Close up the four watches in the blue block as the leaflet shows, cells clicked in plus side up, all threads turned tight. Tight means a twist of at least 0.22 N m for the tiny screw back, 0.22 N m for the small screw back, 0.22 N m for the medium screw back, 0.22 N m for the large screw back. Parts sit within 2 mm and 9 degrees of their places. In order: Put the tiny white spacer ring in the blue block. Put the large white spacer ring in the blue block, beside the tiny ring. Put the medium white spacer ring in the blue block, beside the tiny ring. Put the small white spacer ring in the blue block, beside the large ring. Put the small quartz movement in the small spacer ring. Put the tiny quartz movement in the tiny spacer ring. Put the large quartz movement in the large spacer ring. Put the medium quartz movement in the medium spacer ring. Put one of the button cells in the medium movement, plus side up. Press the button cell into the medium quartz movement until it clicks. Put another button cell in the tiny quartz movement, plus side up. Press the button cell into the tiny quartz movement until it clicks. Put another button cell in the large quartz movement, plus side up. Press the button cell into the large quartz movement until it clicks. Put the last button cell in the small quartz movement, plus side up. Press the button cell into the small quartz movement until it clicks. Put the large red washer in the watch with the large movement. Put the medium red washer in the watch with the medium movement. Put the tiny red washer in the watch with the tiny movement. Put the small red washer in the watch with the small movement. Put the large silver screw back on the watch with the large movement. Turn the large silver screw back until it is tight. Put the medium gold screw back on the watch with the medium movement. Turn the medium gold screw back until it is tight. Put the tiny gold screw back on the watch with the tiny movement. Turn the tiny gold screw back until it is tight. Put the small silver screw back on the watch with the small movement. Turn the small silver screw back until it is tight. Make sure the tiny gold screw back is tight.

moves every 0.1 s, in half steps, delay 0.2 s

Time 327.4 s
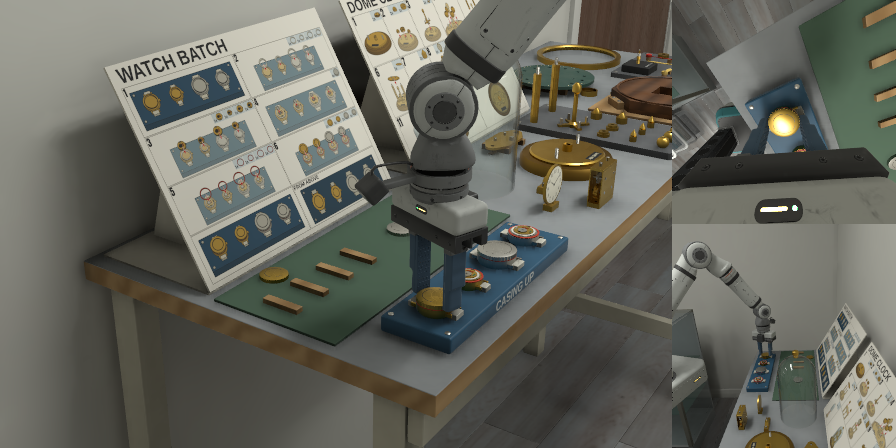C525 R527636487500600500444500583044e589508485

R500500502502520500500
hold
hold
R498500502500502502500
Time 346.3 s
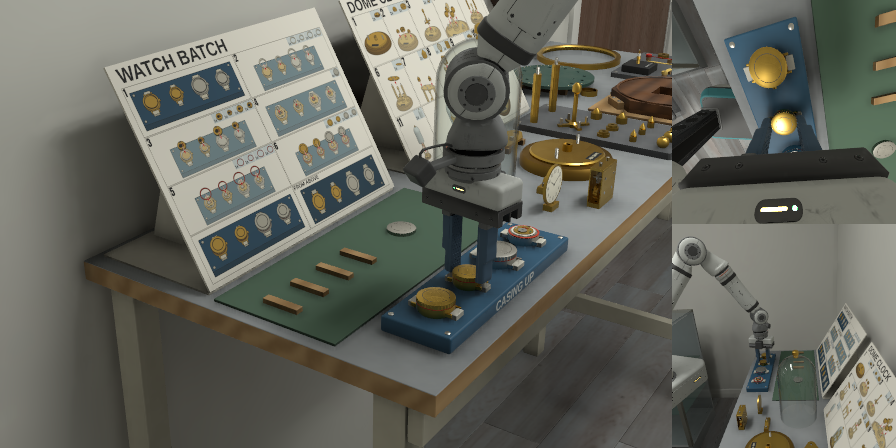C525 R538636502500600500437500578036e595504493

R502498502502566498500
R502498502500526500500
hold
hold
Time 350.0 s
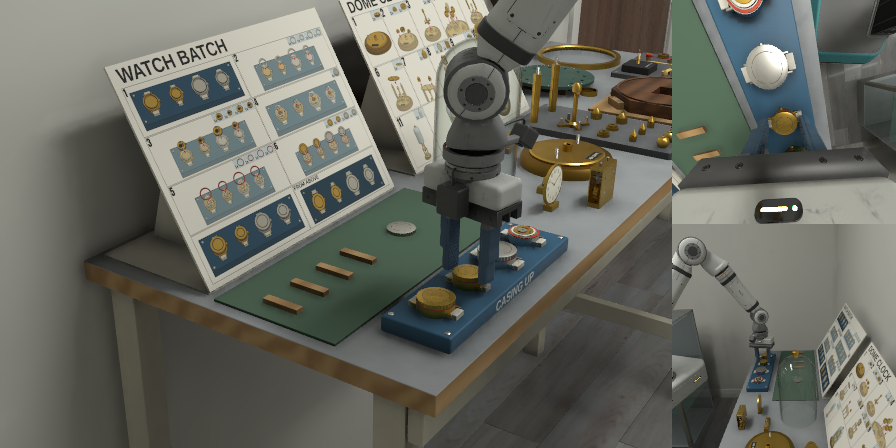C525 R538636502500600500569500427040e595504493

hold
R500498500500508500500
R500498500500546500500
R500498500500588500500
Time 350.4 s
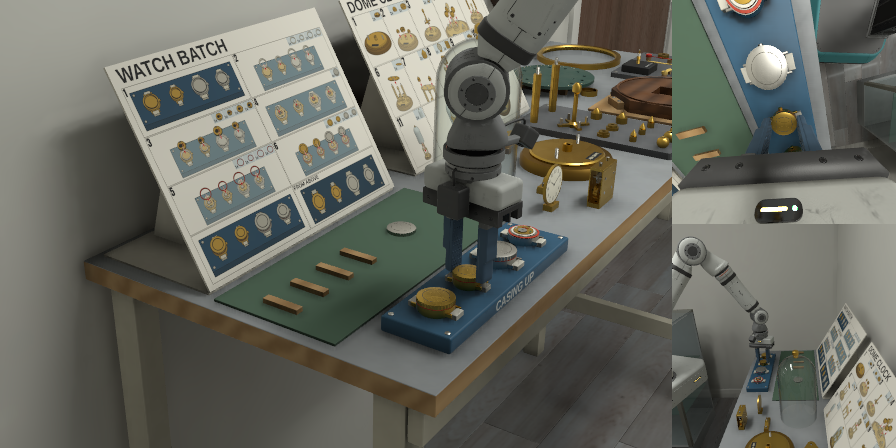C525 R538636502500600500568500427036e595504493

R500498500502612500500
R500498500502616500500
R500498500502616500500
R500498502502616500500
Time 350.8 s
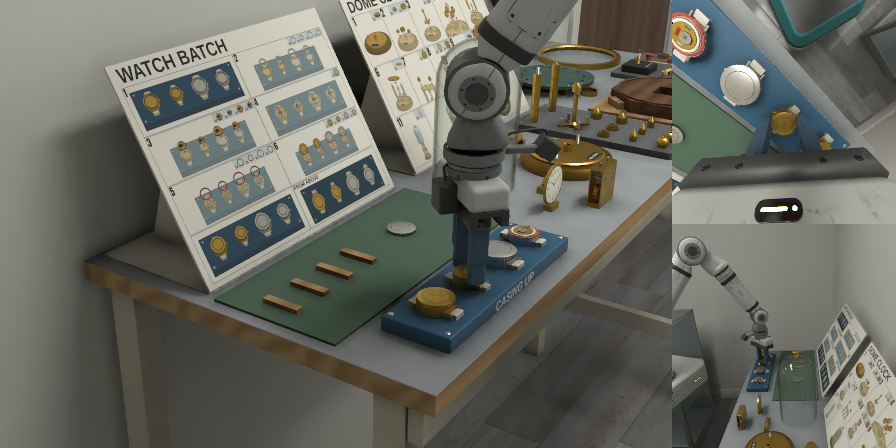C525 R538636502500600500513500401036e595504493

R500498502502616500500
R500498502502616500500
R500498502502616498500
R500498502502616498500
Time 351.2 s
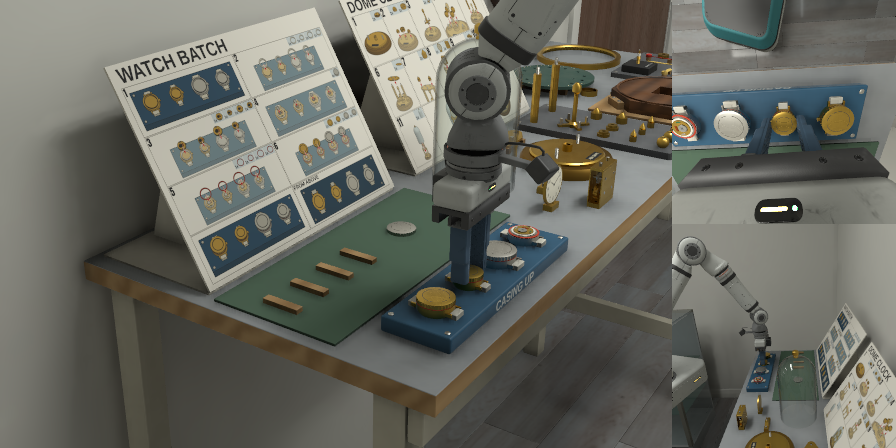C525 R538636502500600500435500424036e595504493

R500498502502616498500
R500498502502616500500
R500498502502616500500
R500498502502616500500
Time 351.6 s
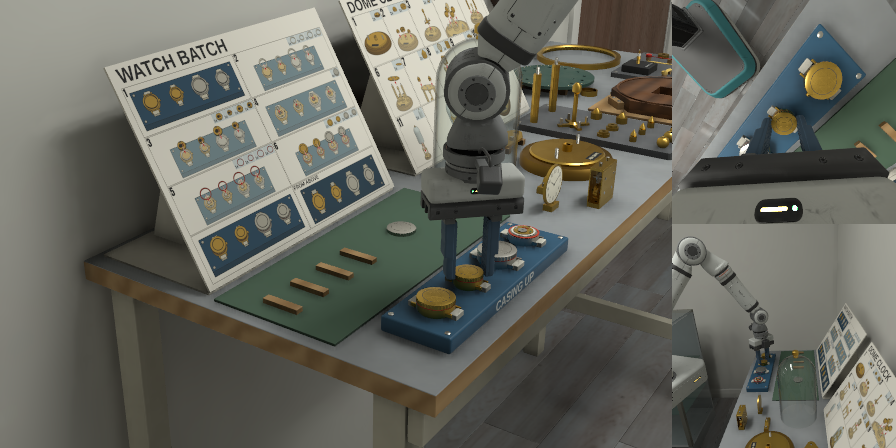C525 R538636502500600500401500486036e595504493

R500498502502616500500
R500500500500612500500
R500500500500584500500
R500500500500550500500
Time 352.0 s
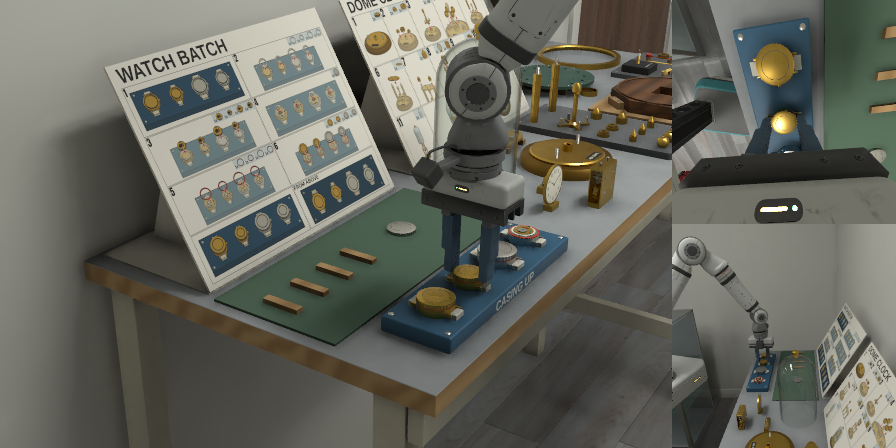C525 R538636502500600500422500563037e595504493

R500500500500524500500
hold
hold
R500500500500514500500
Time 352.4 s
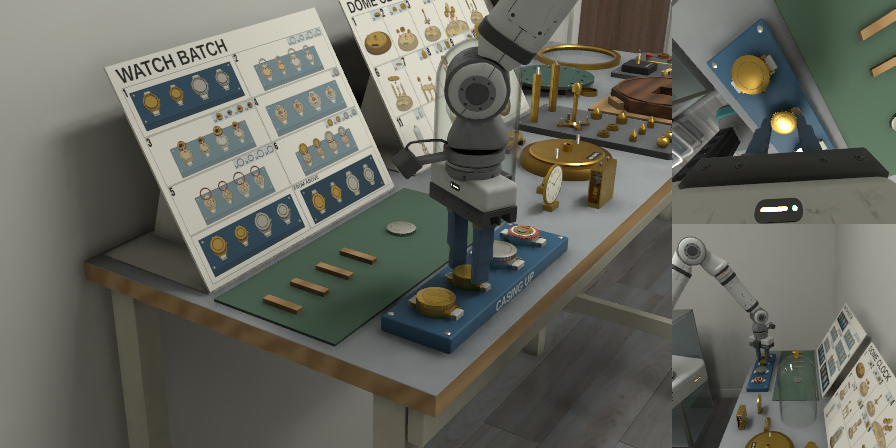C525 R538636502500600500455500589036e595504493

R500500500500526500500
R500500500500522500500
hold
hold
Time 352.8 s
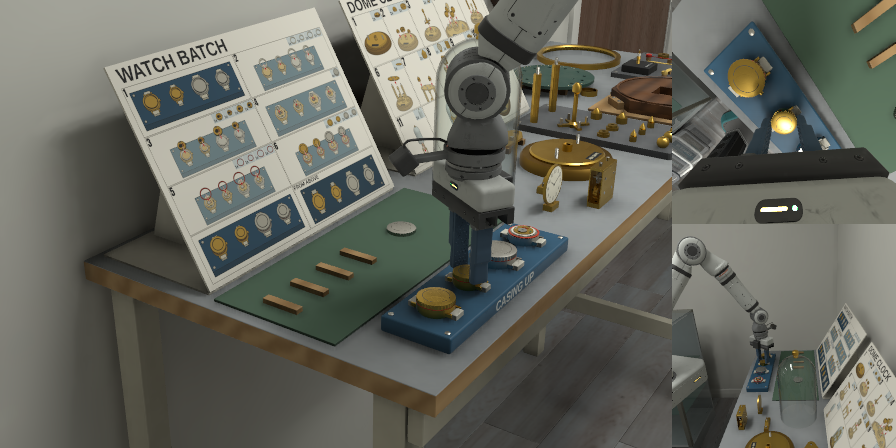C525 R538636502500600500465500594036e595504493

R500500500500514500500
R500500500500526500500
R500500502502522500500
hold
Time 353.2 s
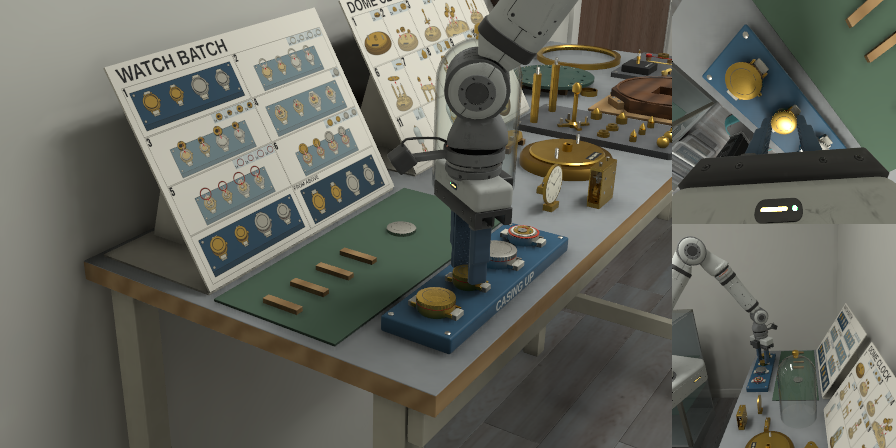C525 R538636502500600500469500595036e595504493

hold
R500500500500502500500
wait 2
R500500500500514500500
R500500502500526500500
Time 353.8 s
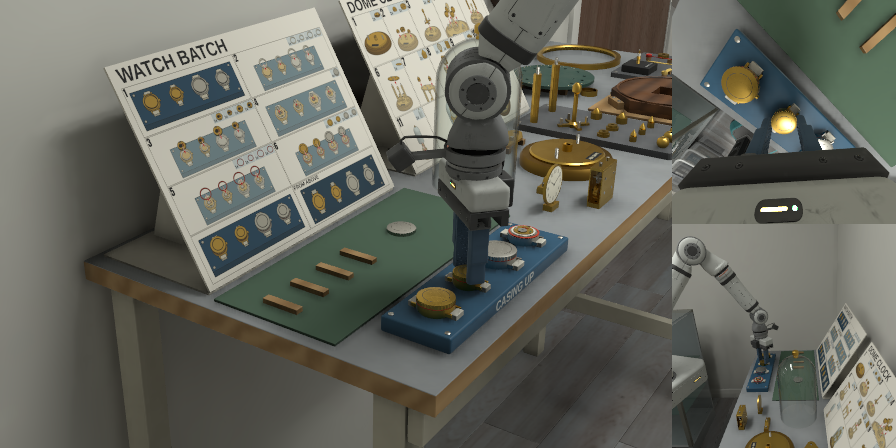C525 R538636502500600500478500598036e595504493

R500500502500522500500
hold
hold
R500500502500502500510
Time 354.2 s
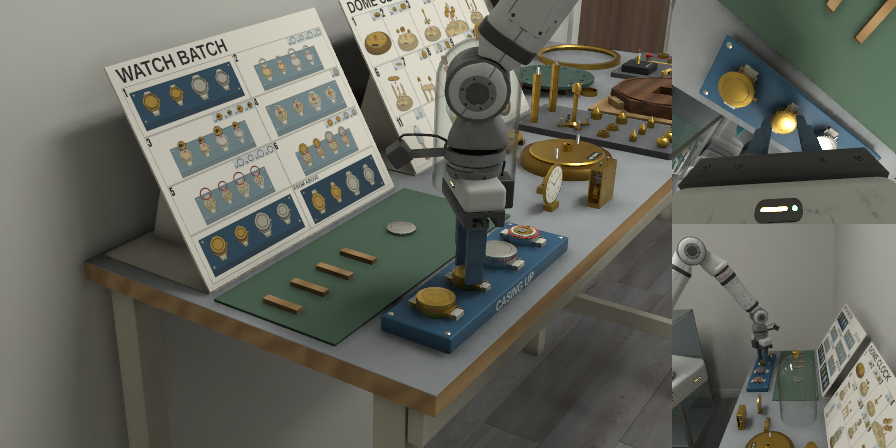C525 R538636502500600500490500599036e595504493

R500500502500500500508
hold
R500500500
hold
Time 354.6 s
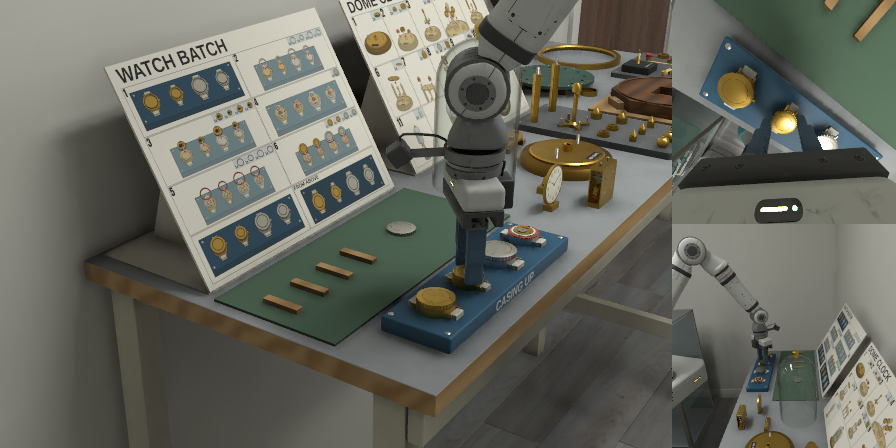C525 R538636502500600500490500600042e595504493

hold
hold
R500500500500462500500
R500500500500422500500
R500500500500402500500
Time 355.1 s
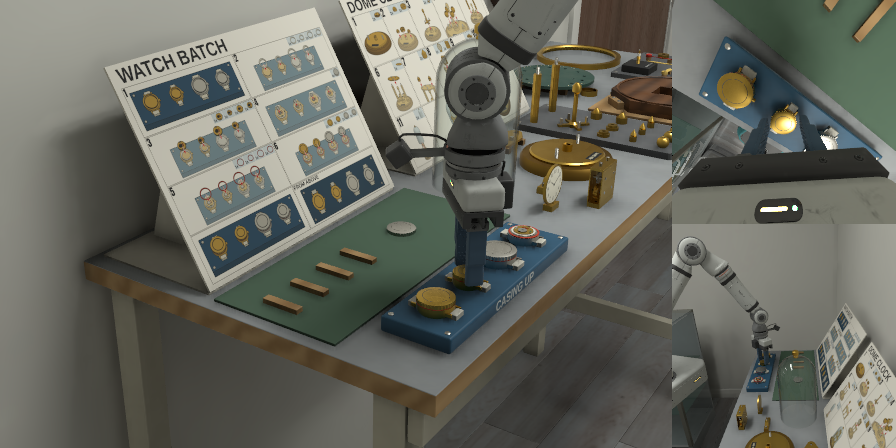C525 R538636502500600500490500600044e595504493

R500498500500402500500
R500498500498402500500
R500500500498408500500
R500500500500440500500
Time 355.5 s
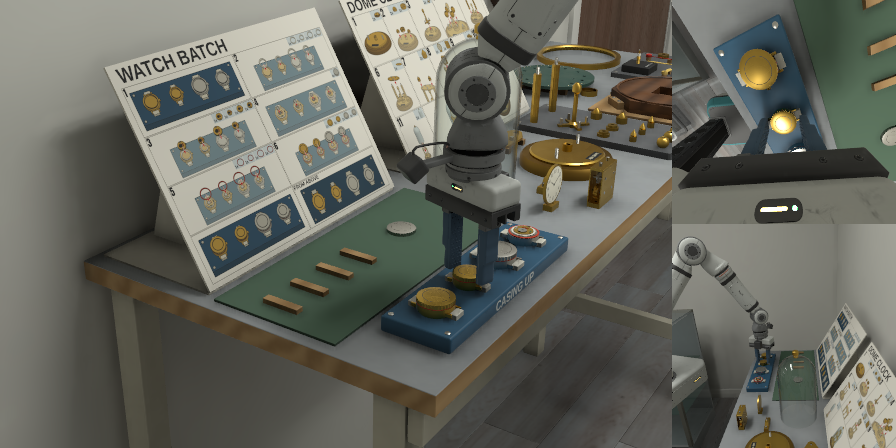C525 R538636502500600500434500576044e595504493

R500500500500476500500
hold
R500500500500502500460
R500500500500502500460
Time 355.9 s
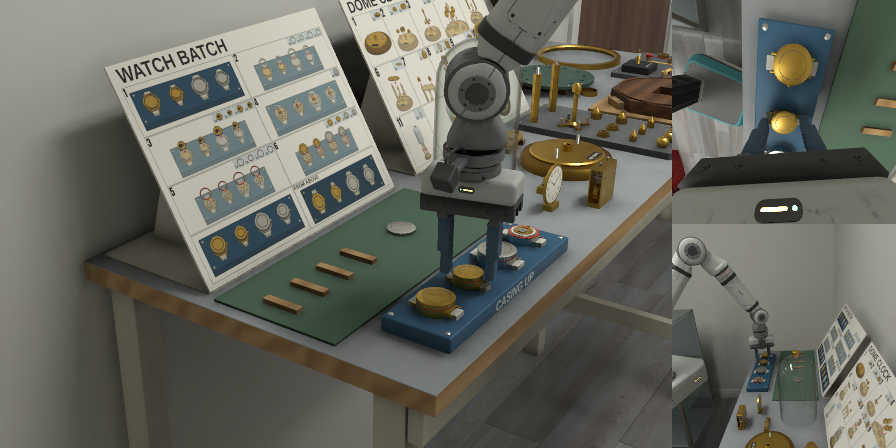C525 R538636502500600500408500540044e595504493

R500500498500500500460
R500500500500500500463
R500500500500506500500
R500500500500532500500
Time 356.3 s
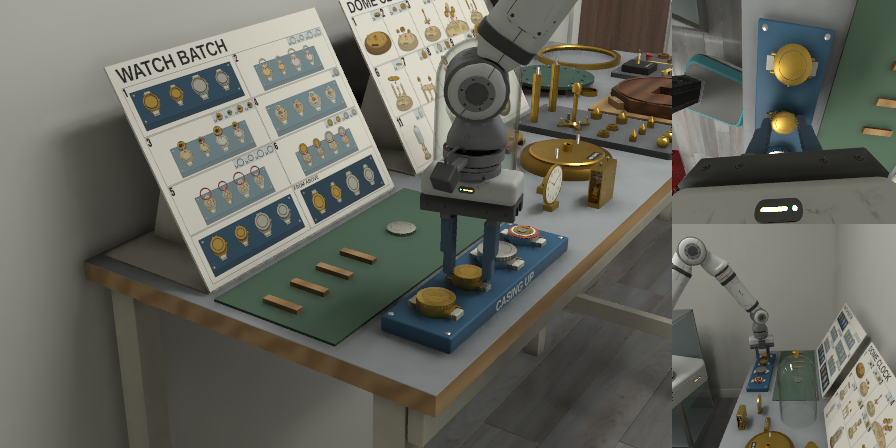C525 R538636502500600500408500540036e595504493

R500500500500562500500
R500500500500580500500
R500500500502582500500
R500500500502564500500
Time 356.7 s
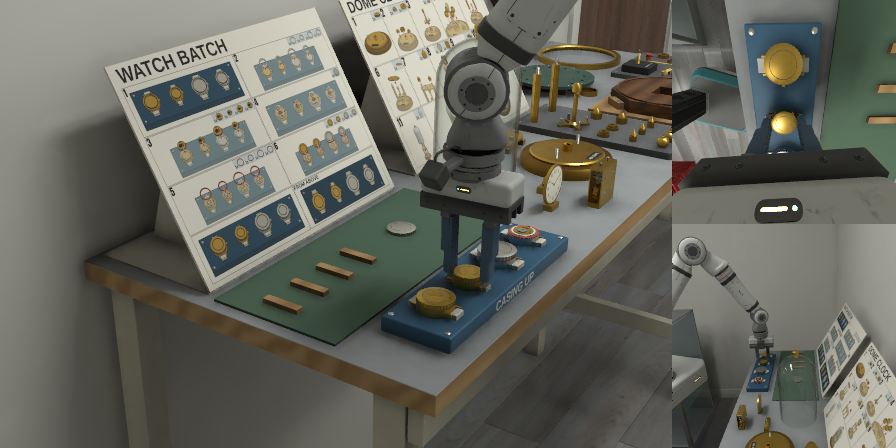C525 R538636502500600500419500559036e595504493

R500498500500542500500
R500498500500522500500
hold
hold
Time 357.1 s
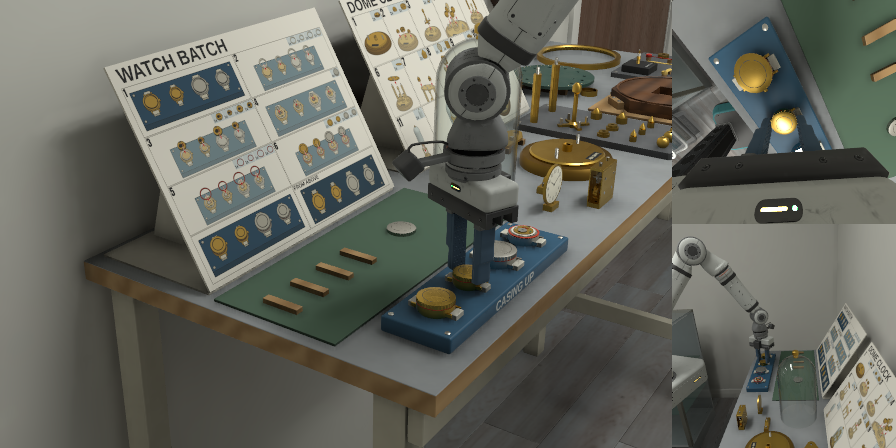C525 R538636502500600500452500588036e595504493

hold
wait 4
R500498500500514500500
R500498500500526500500
R500498500500522500500
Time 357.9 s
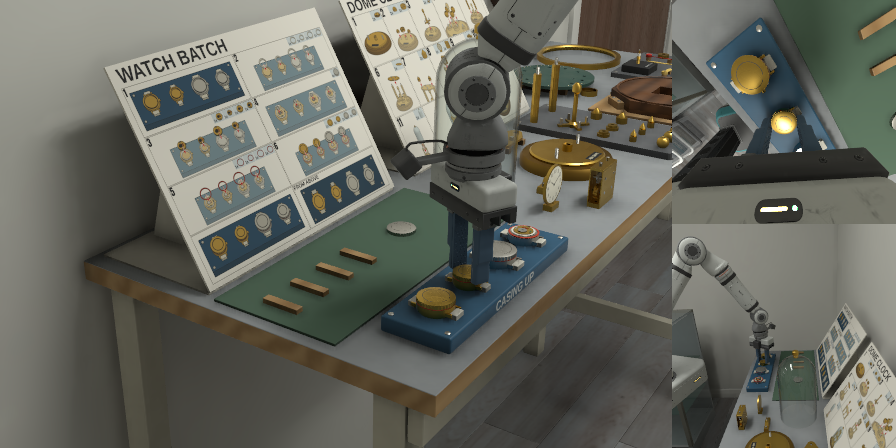C525 R538636502500600500456500590036e595504493

hold
hold
R500498500500516500500
R500498500500526500500
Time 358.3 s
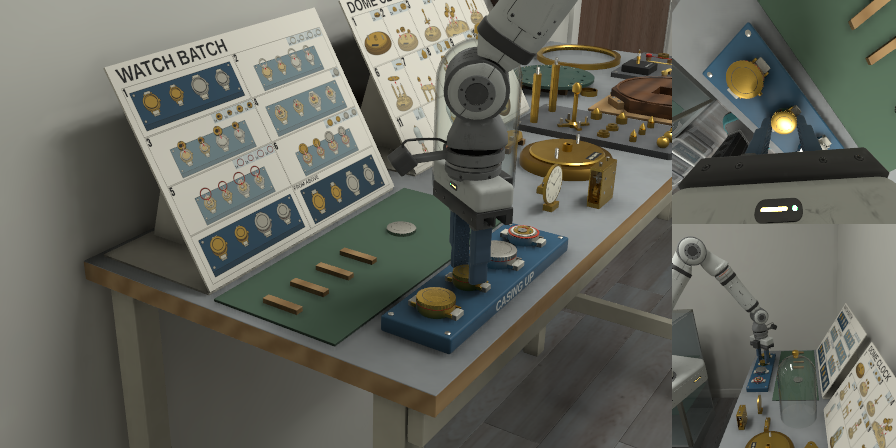C525 R538636502500600500466500594036e595504493

R500498500500522500500
hold
hold
R500498502500514500500
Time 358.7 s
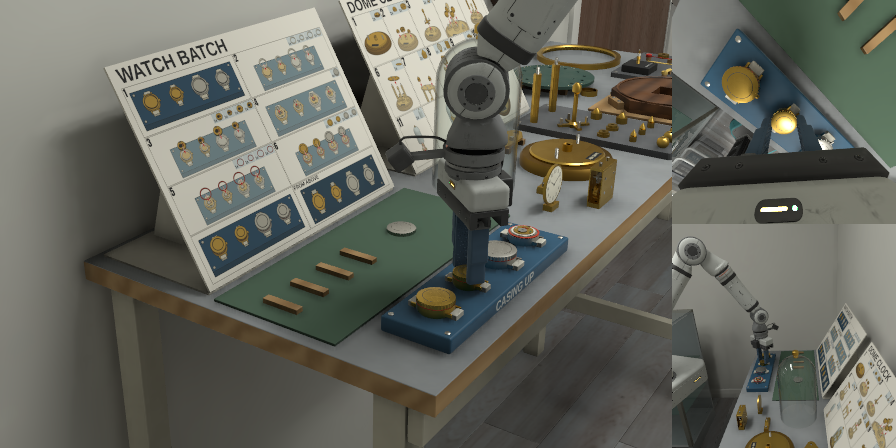C525 R538636502500600500478500598036e595504493

R500498500500526500500
R500498500500522500500
hold
hold
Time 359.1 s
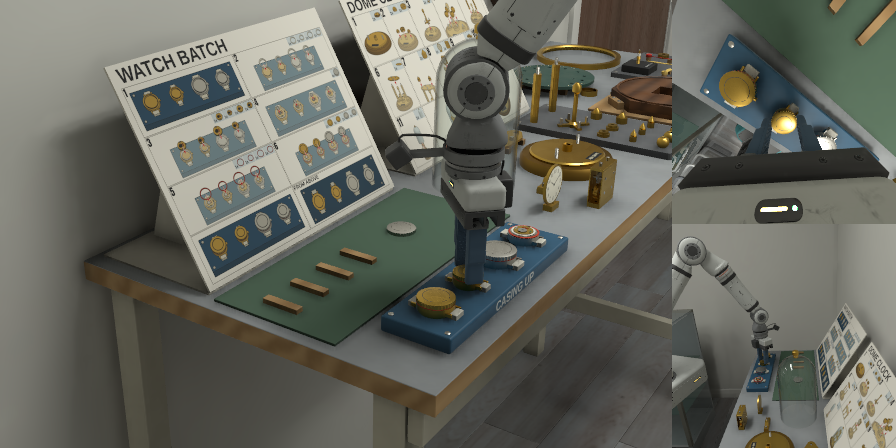C525 R538636502500600500489500599036e595504493

R500500500500500500510
R500500500500500500508
hold
hold
hold
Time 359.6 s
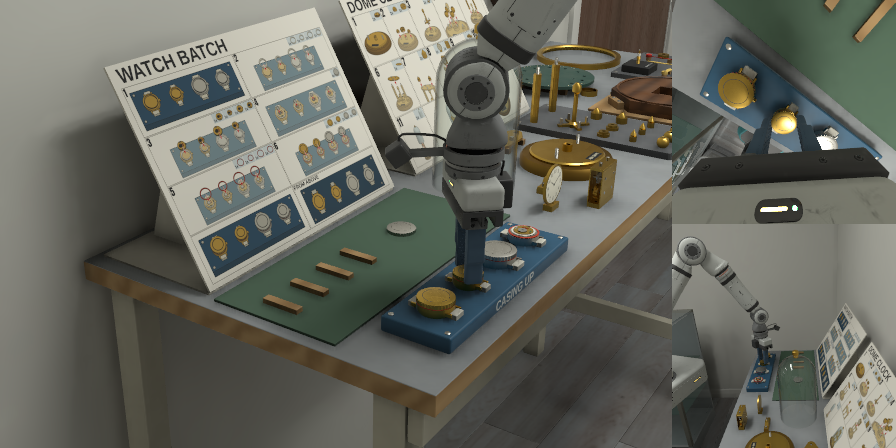C525 R538636502500600500490500600036e595504493

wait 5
R500488500
R499476504500496500504
R496474518500472500500
R489482537500442500500
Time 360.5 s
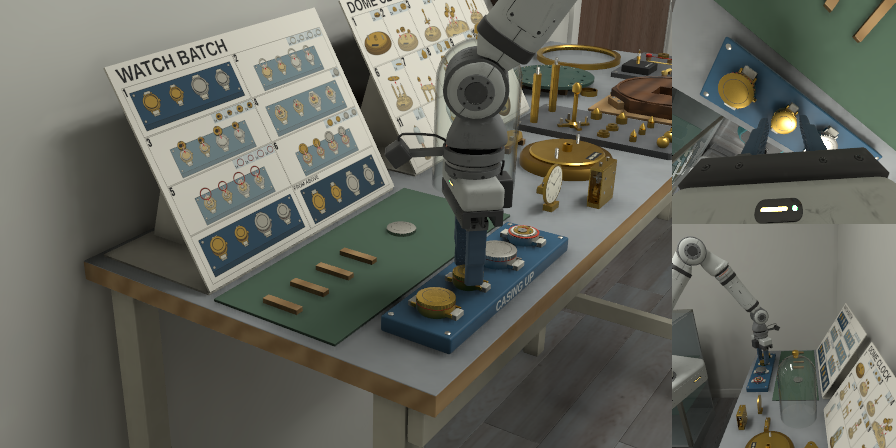C525 R538635502500600500490500600044e596504493

R481492554500416500500
R476496565500400500500
R475498571498394502500
R475498571498394502500
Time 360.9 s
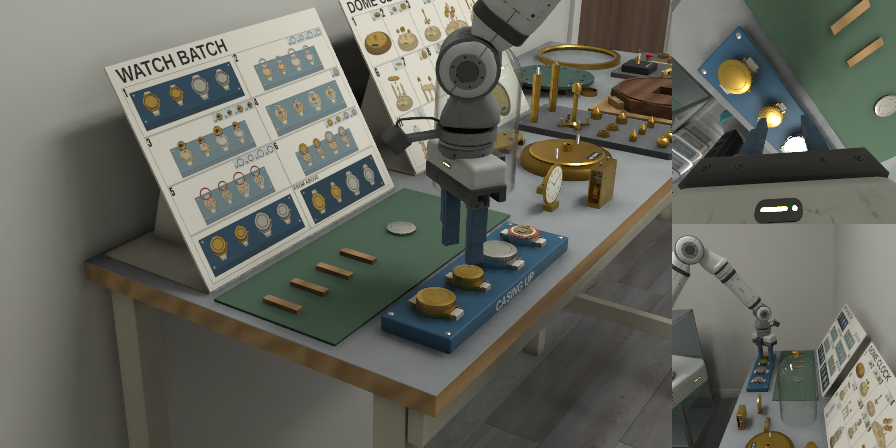C525 R537631507500600500463500593048e597503496

R475502571500394500500
R475504571500392500500
R475508571500392500500
R477510572500394502500
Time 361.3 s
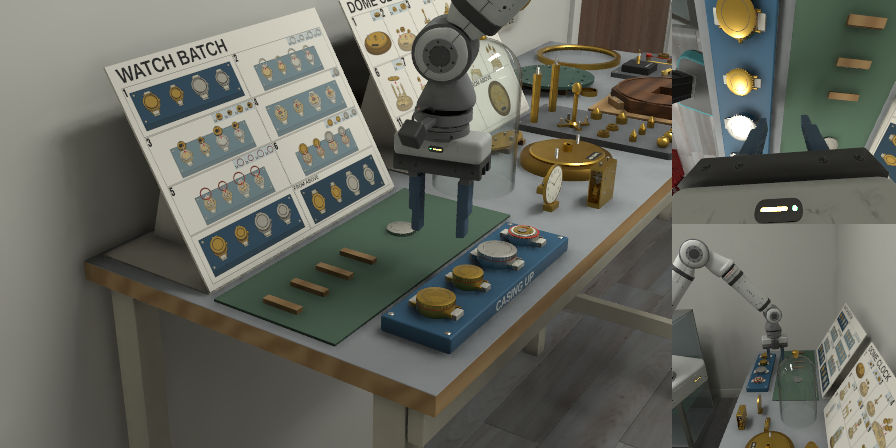C525 R531631524500600500406500534048e594507503

R477512570500394502500
R477516568500394500500
R478520562500396500500
R481524552500402500500
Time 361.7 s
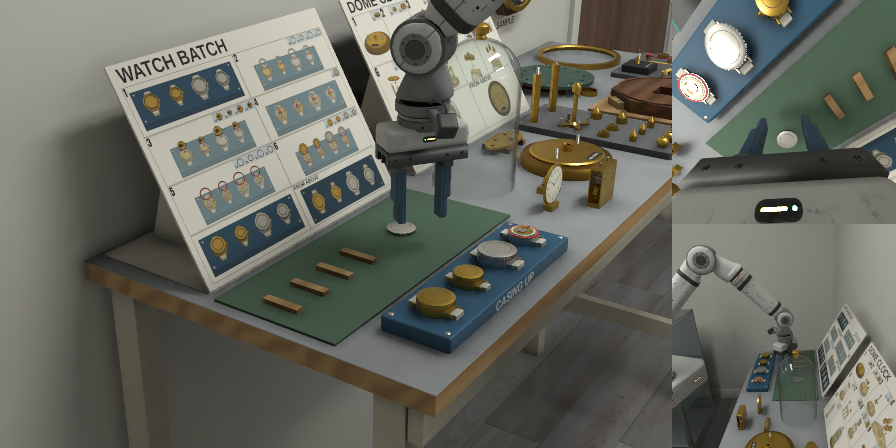C525 R527633537500600500405500469048e590512511

R487524537500416502500
R493520521500432502500
R497510510500460500500
hold
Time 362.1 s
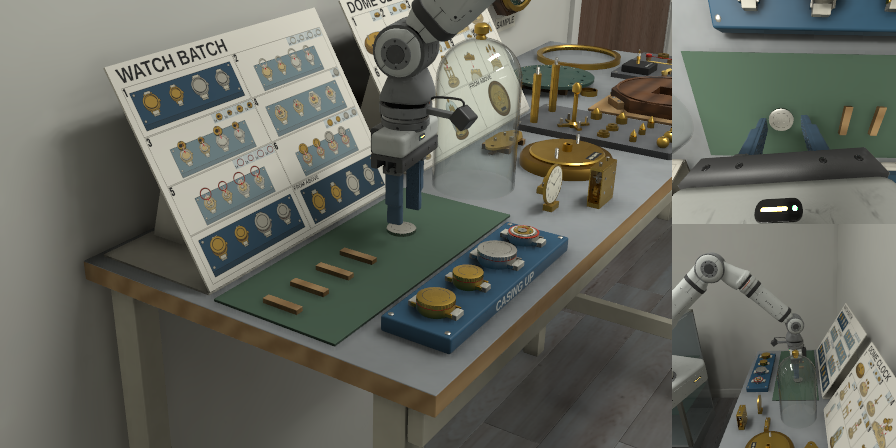C525 R523637549500600500449500414048e586519517

hold
hold
hold
R500510500
R500522500
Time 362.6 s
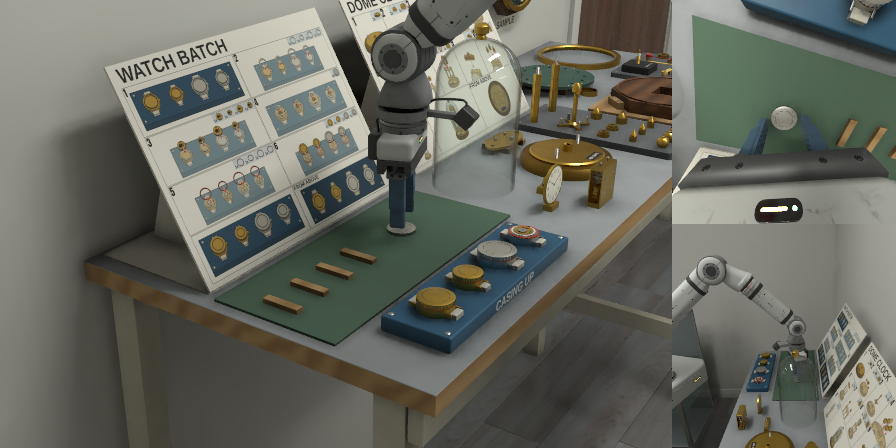C525 R522639551500600500472500404048e585520518

R500522500
R500514500
R500506500
hold
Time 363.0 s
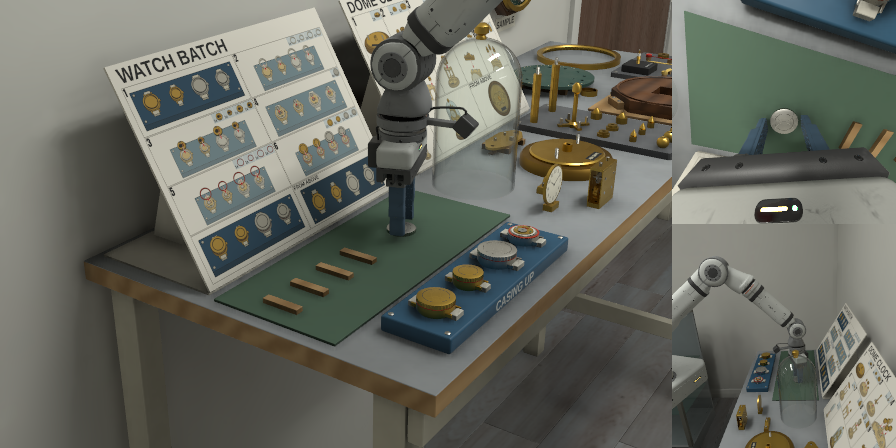C525 R522643551500600500471500404048e584522519

hold
R500500500500500500460
R500500500500500500460
R500500500500500500460
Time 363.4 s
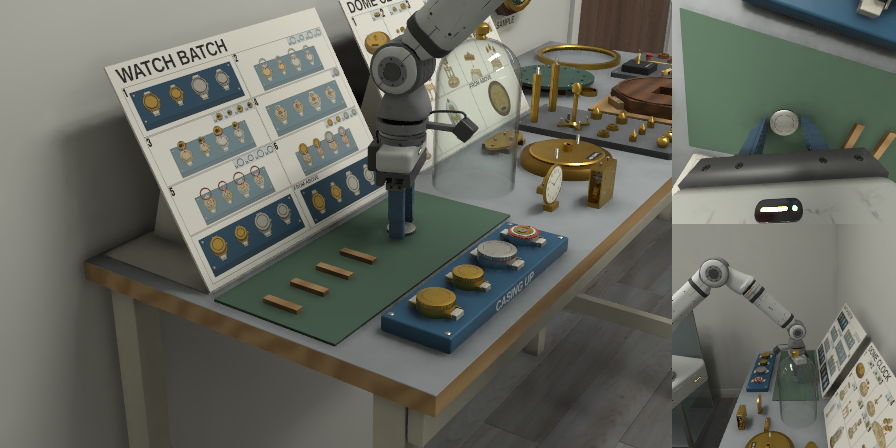C525 R522643551500600500471500404048e584522519

R500498500500500500460
R500498498500500500490
R500500500500500500490
R500500500500500500490
hold
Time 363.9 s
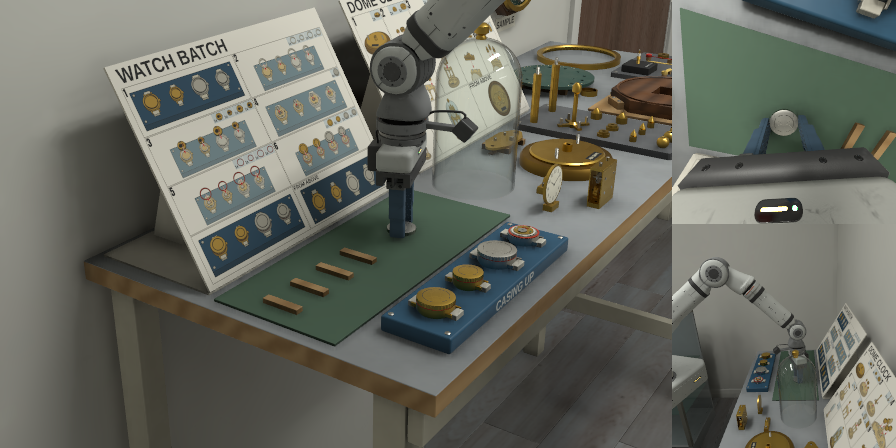C525 R522643551500600500471500404040e584523519

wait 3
R502486500
R502474498500494502500
R509462495500466502500
R519458490500432500500
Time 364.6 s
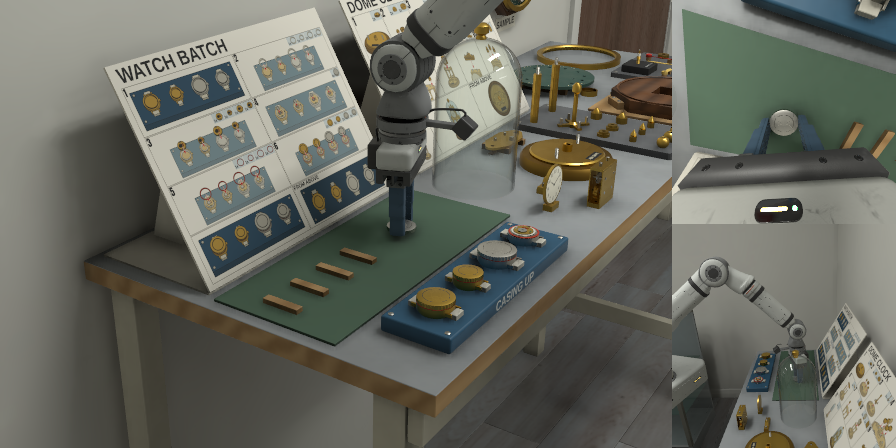C525 R522642551500600500472500404040e584522519

R538458483500404500500
R556460475500388500500
R566468472500380500500
R568476470498380500500
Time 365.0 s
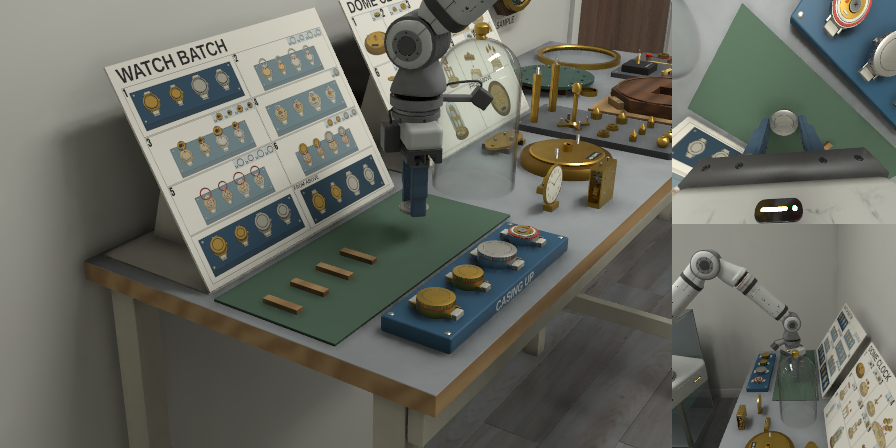C525 R526635549500600500514500401040e589515516

R569486468498380500500
R571490467500378500500
R573492467500378500500
R571496469500380500500
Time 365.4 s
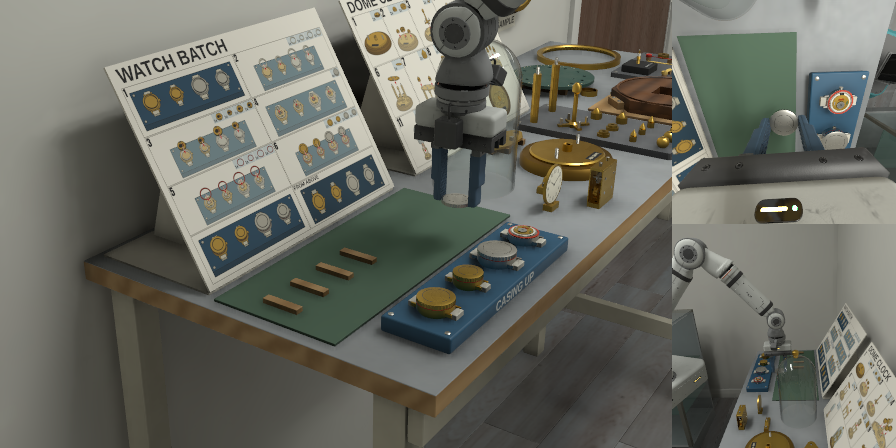C525 R542629542499600500589500455040e599505512

R566502472498382500500
R558506473498388500500
R543506479500404500500
R530506488500424500500
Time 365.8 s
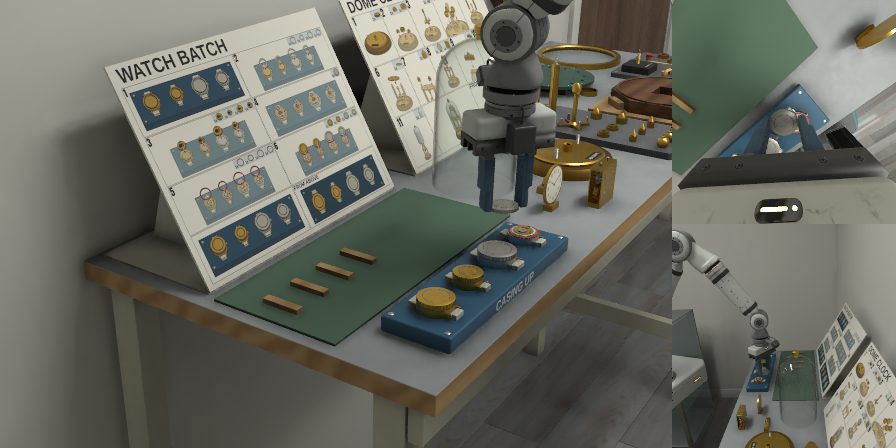C525 R556629535500600500592500538040e608499508

R515504494500454500500
hold
R500500500
hold
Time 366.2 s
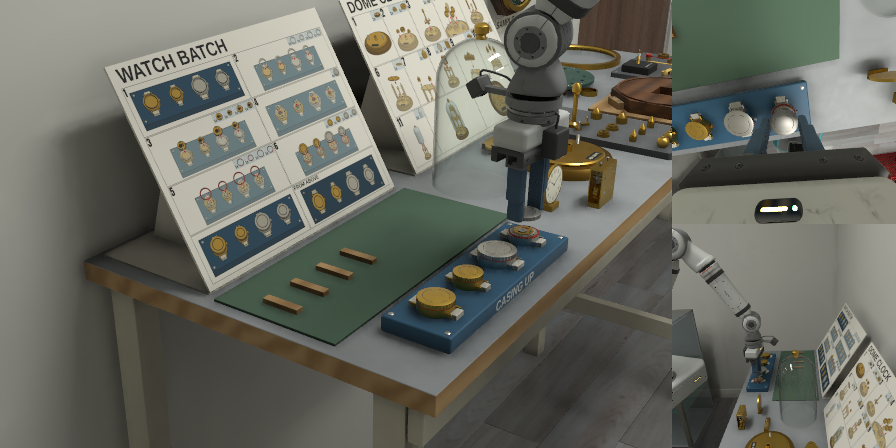C525 R561630533500600500566500575040e611497506

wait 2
R500510500
R500518498
R500522498
R500516500
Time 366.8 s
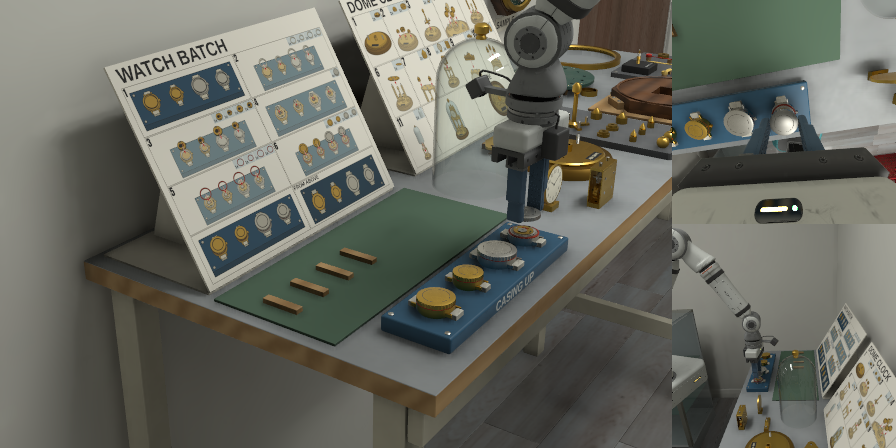C525 R561631533500600500566500575040e610497507

R500512500
R500510500
R500508500
R500506500
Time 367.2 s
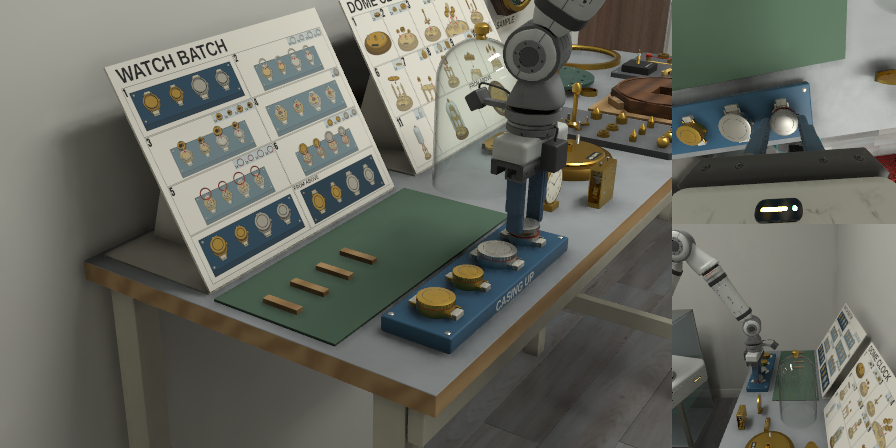C525 R561635533500600500566500575040e608499508

hold
hold
R500502500500546500500
R500502500500592498500
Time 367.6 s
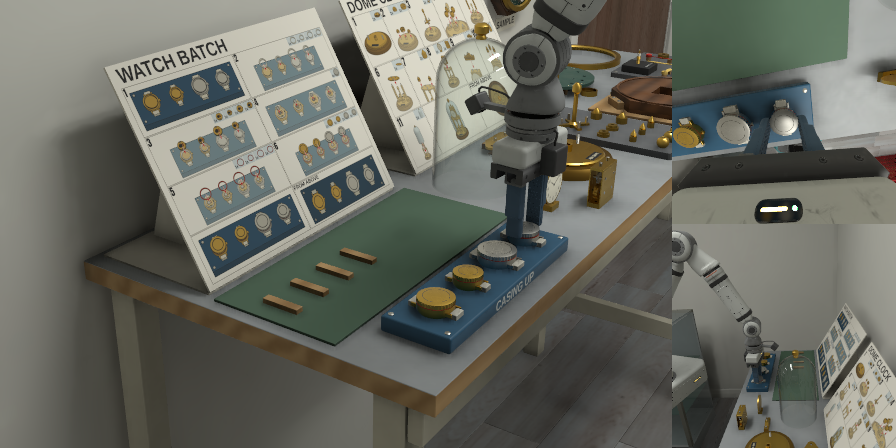C525 R561636532500600500566500575040e607499508

R500502500500614498500
R500502500500616498500
R500502500502616498500
R500502500502616498500
